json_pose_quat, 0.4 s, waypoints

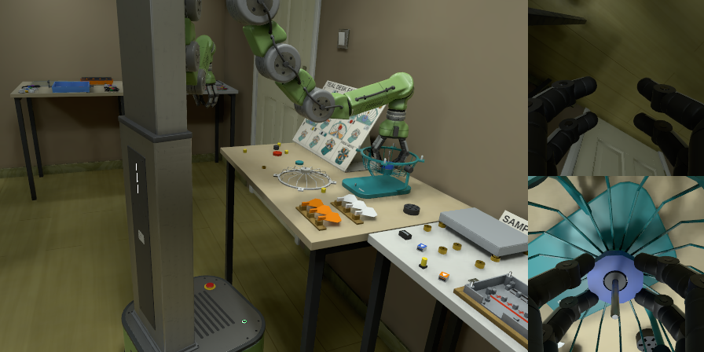R 569 -339 93, 0 0 -100, 69 -72 0, 33, tips 19 -25 146, 18 24 146, -18 25 146, -18 -25 146. L 346 521 155, 0 0 -100, -34 94 0, 35, tips 18 26 147, 18 -25 147, -18 -25 147, -18 25 147. Base. Camera -559 -1101 516, 58 74 -36, 80 -60 5
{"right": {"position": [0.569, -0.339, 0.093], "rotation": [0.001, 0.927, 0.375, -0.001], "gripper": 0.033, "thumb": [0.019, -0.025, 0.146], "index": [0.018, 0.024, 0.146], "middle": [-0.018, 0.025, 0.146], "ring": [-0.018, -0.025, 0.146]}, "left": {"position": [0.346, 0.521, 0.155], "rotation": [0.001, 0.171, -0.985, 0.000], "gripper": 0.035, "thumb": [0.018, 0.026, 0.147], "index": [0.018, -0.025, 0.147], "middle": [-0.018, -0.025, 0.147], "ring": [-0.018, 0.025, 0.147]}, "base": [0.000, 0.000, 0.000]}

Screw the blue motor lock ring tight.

{"right": {"position": [0.570, -0.339, 0.095], "rotation": [0.001, 0.861, 0.509, -0.002], "gripper": 0.039, "thumb": [0.019, -0.030, 0.146], "index": [0.018, 0.029, 0.146], "middle": [-0.018, 0.030, 0.146], "ring": [-0.018, -0.029, 0.146]}, "left": {"position": [0.346, 0.520, 0.155]}}
